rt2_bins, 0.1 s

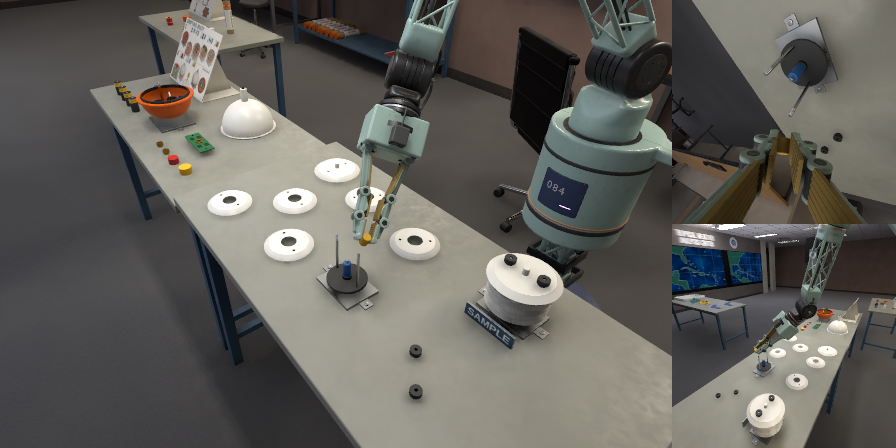R 834 -38 184, 62 39 -69, -74 57 -34, 16. Camera 1276 478 729, -46 -64 -61, -81 58 -1

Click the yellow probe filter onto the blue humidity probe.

0 128 123 126 138 128 117 254
